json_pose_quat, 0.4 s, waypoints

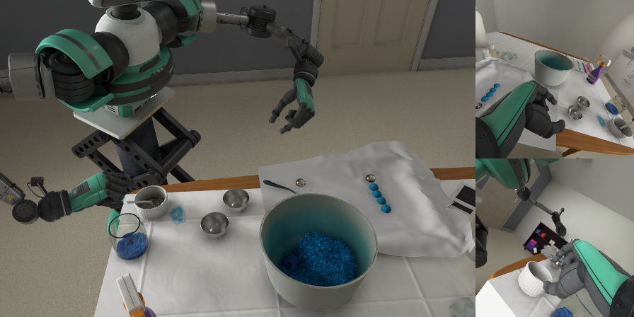R 225 -306 94, 36 57 -74, 41 62 67, 30, tips 16 16 124, 15 78 126, 6 44 74, -10 40 66, -22 39 60. L 510 12 186, -46 -64 -61, -82 58 2, 22, tips 15 -21 124, 15 -73 126, 7 -43 74, -10 -40 66, -22 -39 60. Camera 805 -731 763, -38 65 -66, 89 46 -5
{"right": {"position": [0.225, -0.306, 0.094], "rotation": [0.096, 0.267, 0.894, 0.347], "gripper": 0.030, "thumb": [0.016, 0.016, 0.124], "index": [0.015, 0.078, 0.126], "middle": [0.006, 0.044, 0.074], "ring": [-0.010, 0.040, 0.066], "little": [-0.022, 0.039, 0.060]}, "left": {"position": [0.510, 0.012, 0.186], "rotation": [0.395, 0.416, -0.795, 0.197], "gripper": 0.022, "thumb": [0.015, -0.021, 0.124], "index": [0.015, -0.073, 0.126], "middle": [0.007, -0.043, 0.074], "ring": [-0.010, -0.040, 0.066], "little": [-0.022, -0.039, 0.060]}}

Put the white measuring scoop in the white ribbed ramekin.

{"right": {"position": [0.213, -0.326, 0.152], "rotation": [0.096, 0.267, 0.894, 0.348], "thumb": [0.015, 0.016, 0.124], "ring": [-0.010, 0.040, 0.065], "little": [-0.021, 0.039, 0.060]}, "left": {"middle": [0.007, -0.043, 0.073], "little": [-0.021, -0.039, 0.060]}}
